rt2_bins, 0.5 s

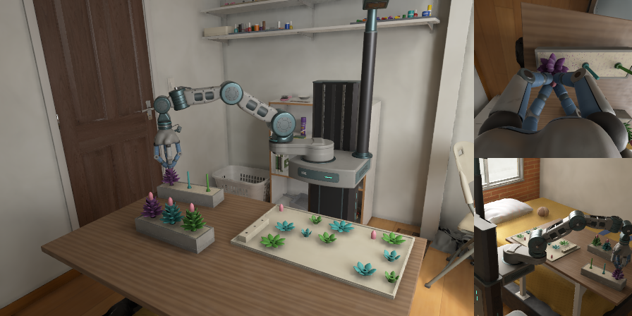R 479 -516 150, -1 0 -100, 60 80 0, 9, tips 0 -14 157, 14 0 157, 0 14 157, -14 0 156. Base. Camera 1450 539 601, -78 -55 -30, -57 82 -4

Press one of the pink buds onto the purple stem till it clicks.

0 128 128 124 128 128 128 236 128 116 133 146 128 137 128 146 137 111 128 136 128 128 128
